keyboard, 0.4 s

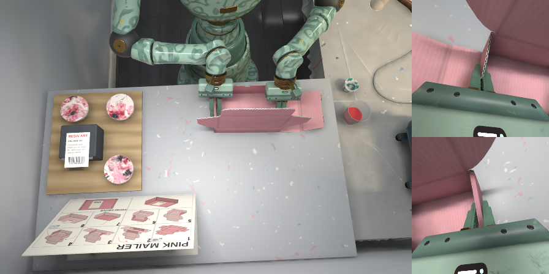R 21 1047 358, 0 77 -64, -100 0 1, 12. L 244 1059 352, 1 78 -62, -100 0 -1, 2. Base. Camera 1086, -1 97 25, 100 1 0

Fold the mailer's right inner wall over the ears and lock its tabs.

R> w1 x4 L> x2
